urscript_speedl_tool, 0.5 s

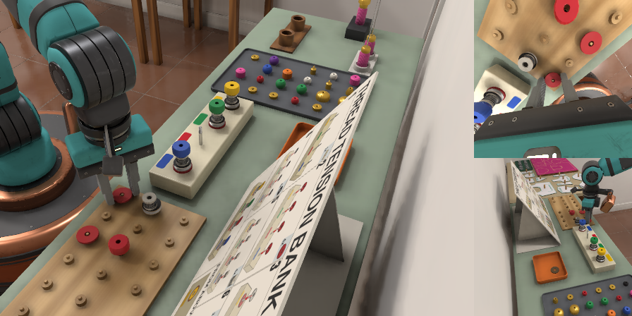R -170 509 469, 0 100 0, -86 0 -51, 31. Camera 536, 2 68 73, 100 -2 0

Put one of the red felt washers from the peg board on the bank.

speedl(in_tool([-0.010, -0.044, -0.100, 0.00, 0.01, -0.09]), a=5)
rq_move(198)
